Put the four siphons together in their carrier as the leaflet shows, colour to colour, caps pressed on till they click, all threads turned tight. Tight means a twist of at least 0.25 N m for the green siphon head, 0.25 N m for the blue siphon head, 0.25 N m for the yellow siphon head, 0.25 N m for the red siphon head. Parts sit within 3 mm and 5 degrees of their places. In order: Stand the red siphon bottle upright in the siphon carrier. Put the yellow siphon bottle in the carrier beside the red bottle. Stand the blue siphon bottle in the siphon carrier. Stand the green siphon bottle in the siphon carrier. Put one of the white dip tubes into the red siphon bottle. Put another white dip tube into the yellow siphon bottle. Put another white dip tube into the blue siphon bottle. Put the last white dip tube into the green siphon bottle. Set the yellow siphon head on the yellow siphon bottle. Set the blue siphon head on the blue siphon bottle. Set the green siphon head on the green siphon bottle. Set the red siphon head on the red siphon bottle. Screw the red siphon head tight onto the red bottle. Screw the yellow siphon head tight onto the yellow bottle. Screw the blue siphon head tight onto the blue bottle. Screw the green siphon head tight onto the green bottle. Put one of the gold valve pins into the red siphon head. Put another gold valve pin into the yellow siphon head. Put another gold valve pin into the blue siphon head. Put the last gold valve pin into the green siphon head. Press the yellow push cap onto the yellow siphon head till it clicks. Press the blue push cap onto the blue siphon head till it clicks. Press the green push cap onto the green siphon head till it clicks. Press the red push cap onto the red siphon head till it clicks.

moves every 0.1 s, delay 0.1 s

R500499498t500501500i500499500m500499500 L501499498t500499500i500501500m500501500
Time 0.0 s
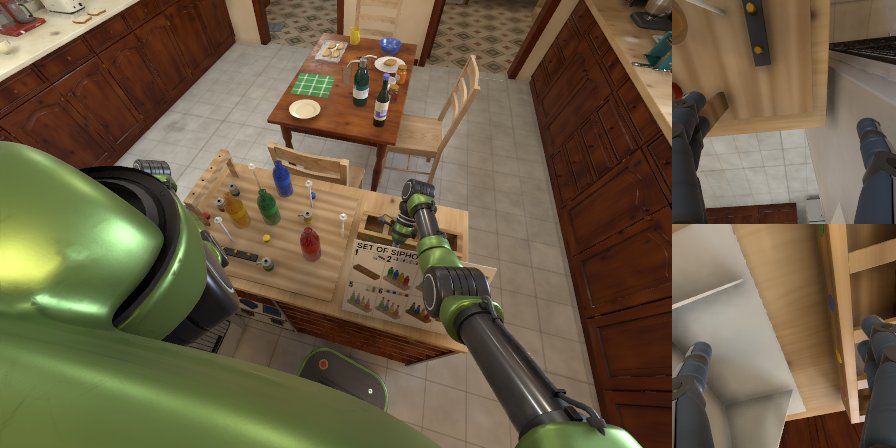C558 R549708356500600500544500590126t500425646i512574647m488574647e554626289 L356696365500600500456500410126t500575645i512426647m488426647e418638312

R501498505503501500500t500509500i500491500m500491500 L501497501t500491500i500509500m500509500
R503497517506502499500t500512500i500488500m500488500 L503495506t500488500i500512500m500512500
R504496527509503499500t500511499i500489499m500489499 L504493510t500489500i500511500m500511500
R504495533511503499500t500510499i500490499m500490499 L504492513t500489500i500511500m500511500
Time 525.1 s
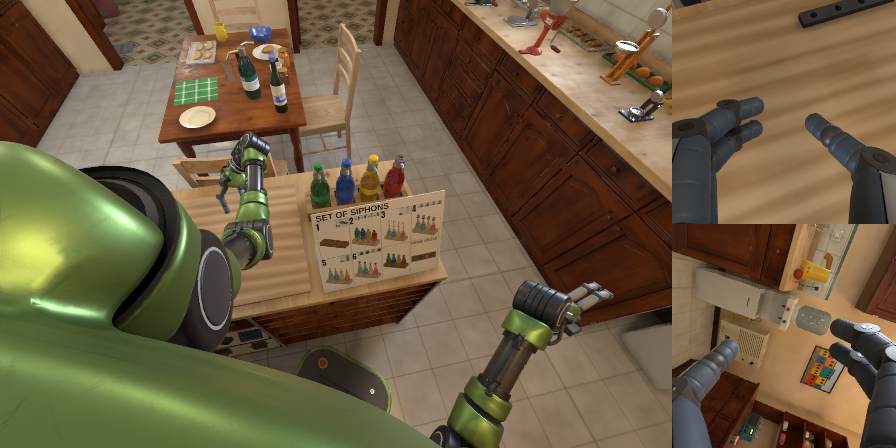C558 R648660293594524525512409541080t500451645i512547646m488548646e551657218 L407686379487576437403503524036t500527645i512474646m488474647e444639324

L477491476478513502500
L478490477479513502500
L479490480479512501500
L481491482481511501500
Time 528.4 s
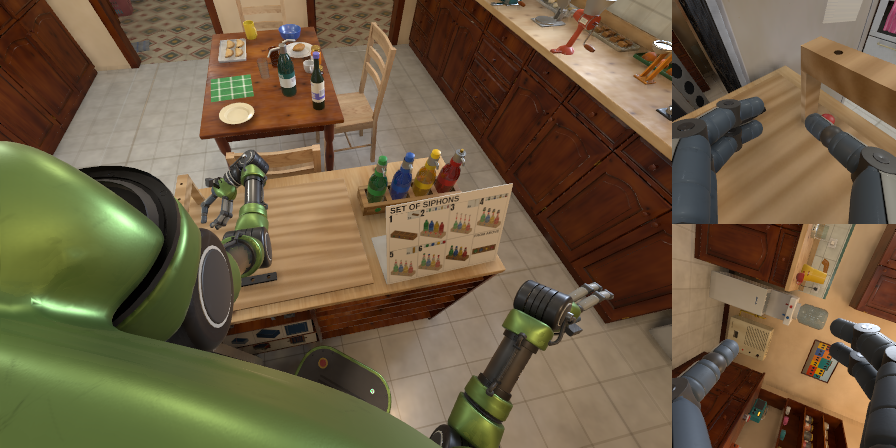C558 R650659293594523525512409541080t500451645i512547646m488548646e553657219 L394681365464539415413518545036t500527645i512474646m488474647e446642320

hold
hold
hold
hold
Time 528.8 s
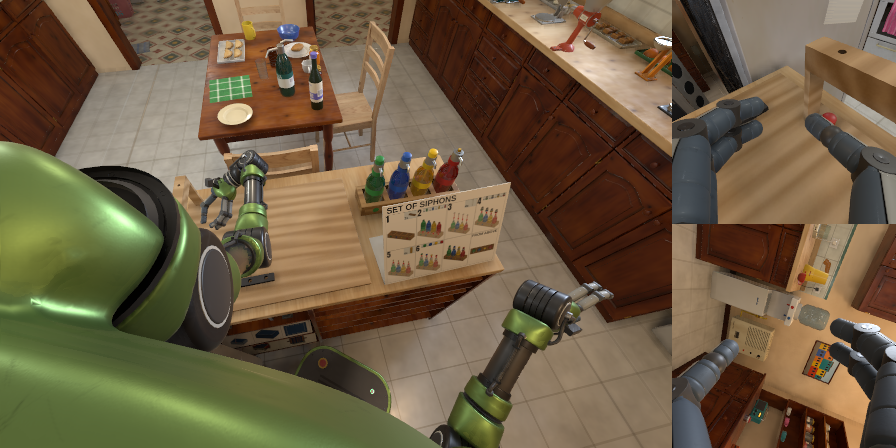C558 R648660293594524525512410541080t500451645i512547646m488548646e549657218 L392680365464539415413517545036t500527645i512474646m488474647e442642320

hold
hold
hold
hold
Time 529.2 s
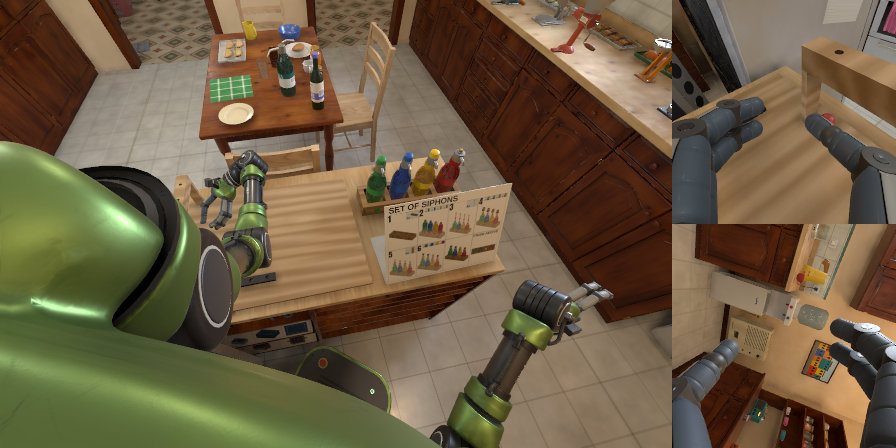C558 R648660293594524525512409541080t500451645i512547646m488548646e551657218 L393681365464539415413518545036t500527645i512474646m488474647e444642320

hold
hold
hold
R500503499e501503501 L500502499e500502501
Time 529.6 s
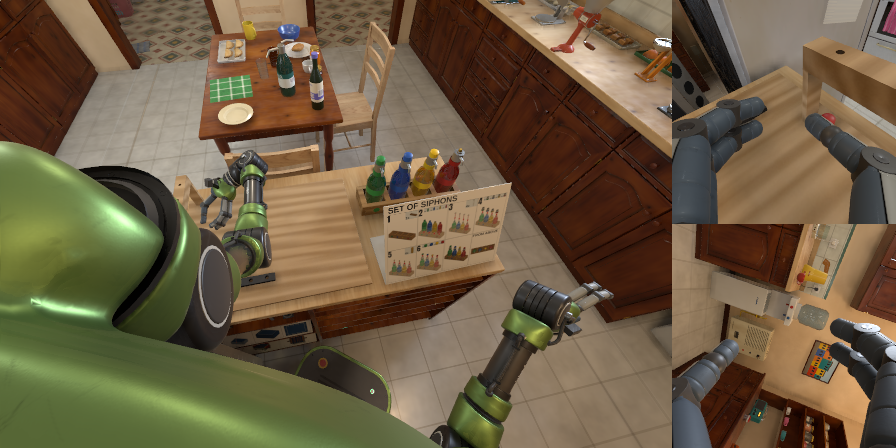C558 R648660293594524525512409541080t500451645i512547646m488548646e551657218 L392681365464539415413517545036t500527645i512474646m488474647e443642320

R501510499e501510501 L501509499e500509501
R501519499e501518501 L501518499e500518501
R501527499e500525500 L501526499e500524501
R500532499e500528499 L500531499e500526502
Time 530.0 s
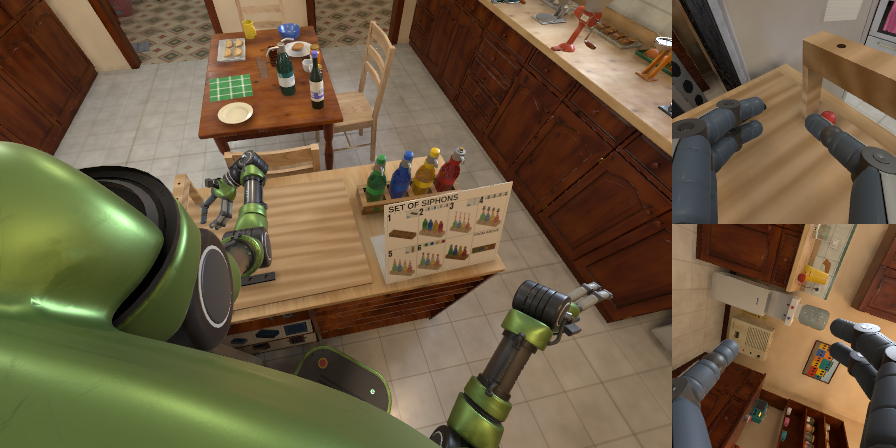C558 R648660293594524525512409541080t500451645i512547646m488548646e551657218 L392681365464539415413518545036t500527645i512474646m488474647e443642320

R500532498e500528499 L500532499e500527502
R500531498e500528500 L500530499e500527502
R500529498e500528500 L500528499e500527501
R500527499e501528501 L500526498e500528501
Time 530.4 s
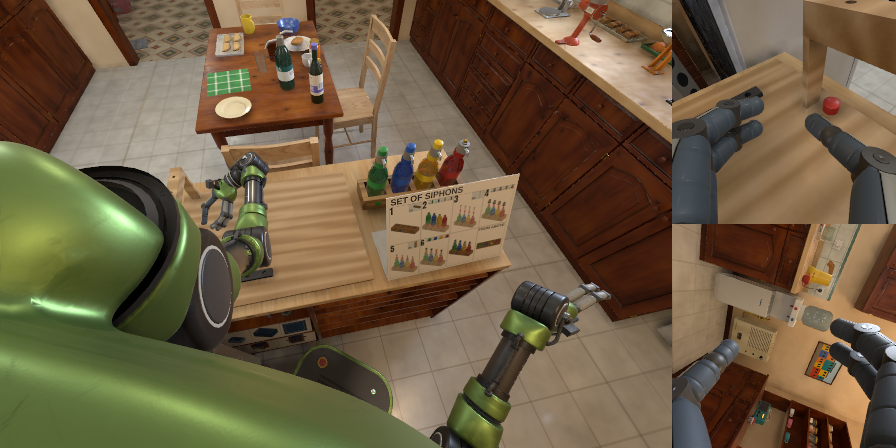C558 R648662293594524525512409541080t500451645i512547646m488548646e550657218 L392682365464539415413518545036t500527645i512474646m488474647e443641320

R500527499e501528501 L500526498e500528500
R500524499e501528502 L500524498e500528500
R500519499e502526503 L500519499e500527500
hold
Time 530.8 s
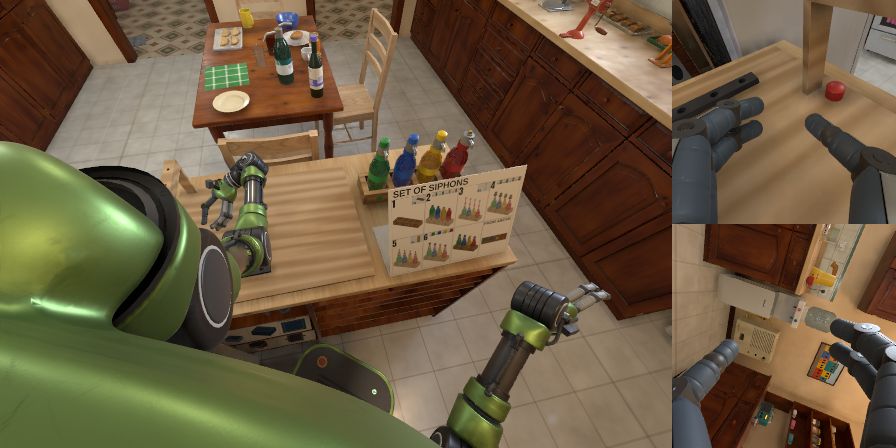C558 R648662293594524525512409541080t500451645i512547646m488548646e550657218 L392682365464539415413518545036t500527645i512474646m488474647e443641320

hold
hold
hold
L499500498
L493501497500501500500
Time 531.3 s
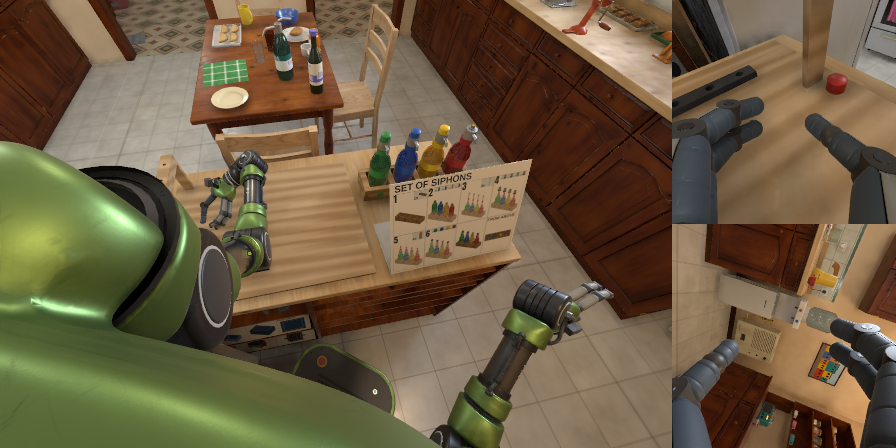C558 R648660293594524525512409541080t500451645i512547646m488548646e551657219 L392681365464539415413517545036t500527645i512474646m488474647e443642320

L484502495500502500500
L473505492500503501500
L464507490499504501500
R500500498 L460510488496504502500
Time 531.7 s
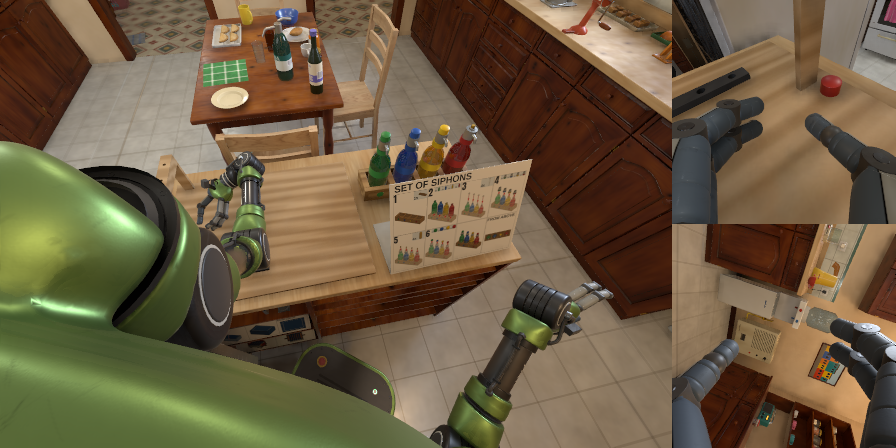C558 R648660293594524525512410541080t500451645i512547646m488548646e551657219 L388681364463539416413517547036t500527645i512474646m488474647e442642319

L459513488493503503500
L463514489491502504500
L469513491491501504500
L475511492492500504500
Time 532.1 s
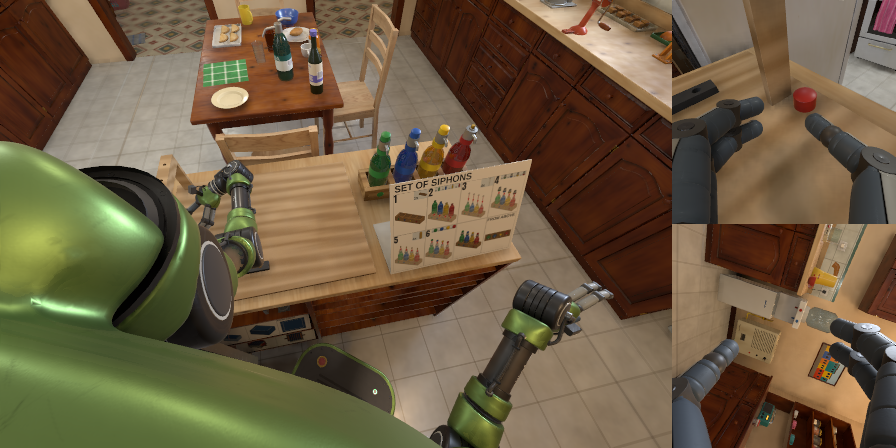C558 R648660293594524525512409541080t500451645i512547646m488548646e551657219 L375685361459532415414518548036t500527645i512474646m488474647e437641320

L481508494494500503500
L489505495496500502500
hold
hold
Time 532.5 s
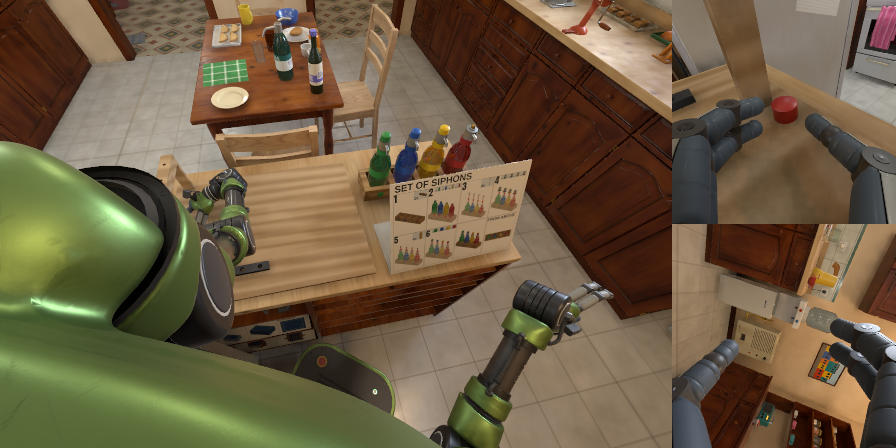C558 R648660293594524525512409541080t500451645i512547646m488548646e551657218 L368688359458524412414519547036t500527645i512474646m488474647e433636324

hold
hold
L500499498
L499499496
L498500494
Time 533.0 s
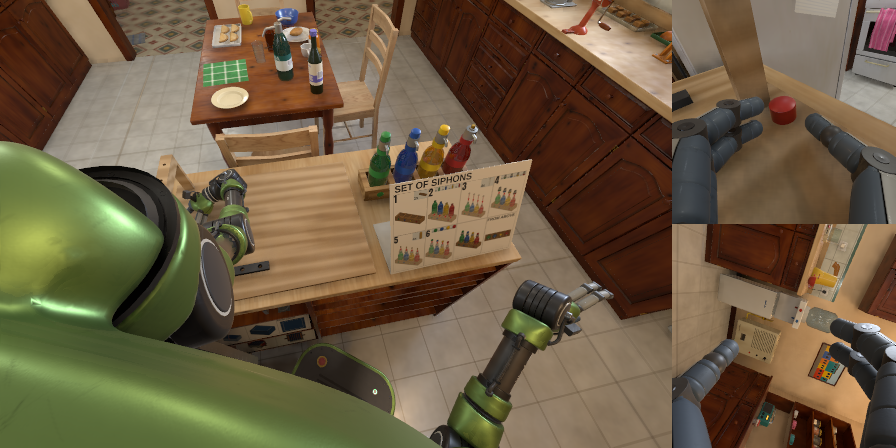C558 R648660293594524525512409541080t500451645i512547646m488548646e551657218 L368689358458523412414519547036t500527645i512474646m488474647e433636325

L497500493
L497500492
L497500492
L497500492
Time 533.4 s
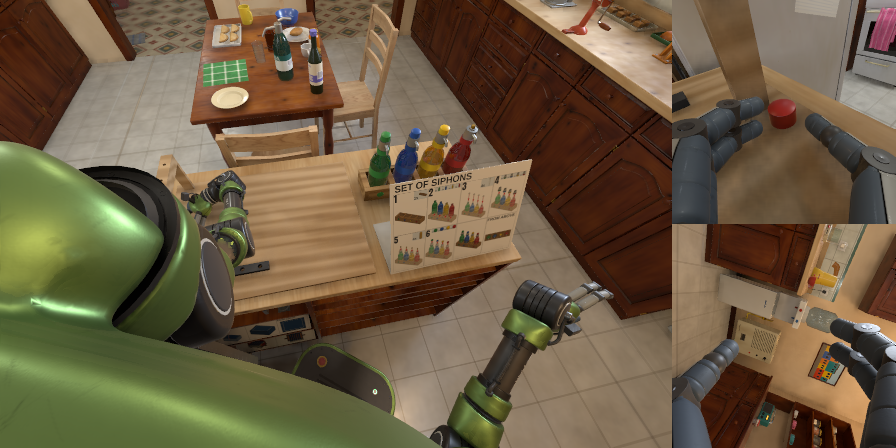C558 R648660293594524525512409541080t500451645i512547646m488548646e551657218 L367689357458523412414519547036t500527645i512474646m488474647e433637323

L497500492
L497501492
L497501492
L497501492
